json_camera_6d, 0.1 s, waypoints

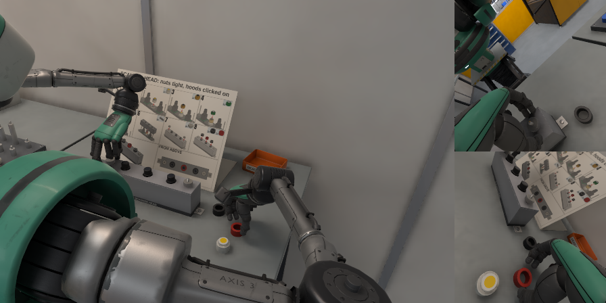R 26 177 838, -5 87 50, -40 -47 79, 42, tips 15 18 124, 23 76 125, 6 75 125, -10 41 58, -22 40 53. L -329 22 946, -5 87 49, 48 -41 78, 38, tips 15 -20 124, 24 -73 125, 6 -73 125, -10 -40 66, -21 -39 59. Base. Camera 598, 5 -87 -50
{"right": {"position": [0.026, 0.177, 0.838], "rotation": [-0.916, 0.160, -0.369, -0.399, -0.473, 0.785], "gripper": 0.042, "thumb": [0.015, 0.018, 0.124], "index": [0.023, 0.076, 0.125], "middle": [0.006, 0.075, 0.125], "ring": [-0.010, 0.041, 0.058], "little": [-0.022, 0.040, 0.053]}, "left": {"position": [-0.329, 0.022, 0.946], "rotation": [-0.877, -0.270, 0.398, 0.479, -0.412, 0.775], "gripper": 0.038, "thumb": [0.015, -0.020, 0.124], "index": [0.024, -0.073, 0.125], "middle": [0.006, -0.073, 0.125], "ring": [-0.010, -0.040, 0.066], "little": [-0.021, -0.039, 0.059]}, "base": [0.000, 0.000, 0.000]}

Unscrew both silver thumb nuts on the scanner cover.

{"right": {"position": [0.018, 0.146, 0.831], "rotation": [-0.982, 0.049, -0.183, -0.183, -0.496, 0.849], "gripper": 0.038, "thumb": [0.015, 0.020, 0.124], "index": [0.024, 0.073, 0.125], "middle": [0.007, 0.074, 0.125], "ring": [-0.010, 0.040, 0.064], "little": [-0.021, 0.040, 0.057]}, "left": {"position": [-0.329, 0.026, 0.948], "rotation": [-0.877, -0.268, 0.400, 0.479, -0.415, 0.773], "gripper": 0.038, "thumb": [0.015, -0.020, 0.124], "index": [0.024, -0.074, 0.126], "middle": [0.006, -0.074, 0.125], "ring": [-0.010, -0.040, 0.065], "little": [-0.021, -0.039, 0.059]}, "base": [0.000, 0.000, -0.001]}
